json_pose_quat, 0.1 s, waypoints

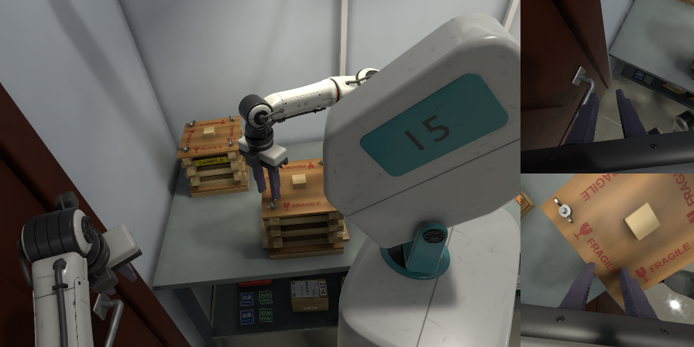R 461 -139 219, 0 0 -100, -98 18 0, 43. L 519 277 329, 36 -14 -92, -35 -94 1, 31. Base. Camera 53 352 846, 50 -57 -66, -82 -55 -14
{"right": {"position": [0.461, -0.139, 0.219], "rotation": [0.000, -0.640, 0.768, -0.002], "gripper": 0.043}, "left": {"position": [0.519, 0.277, 0.329], "rotation": [0.037, 0.965, -0.172, 0.193], "gripper": 0.031}, "base": [0.000, 0.000, 0.000]}

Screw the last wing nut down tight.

{"right": {"position": [0.438, -0.132, 0.219], "rotation": [0.001, -0.638, 0.770, 0.002], "gripper": 0.044}, "left": {"position": [0.518, 0.278, 0.329], "rotation": [0.035, 0.965, -0.170, 0.194]}}
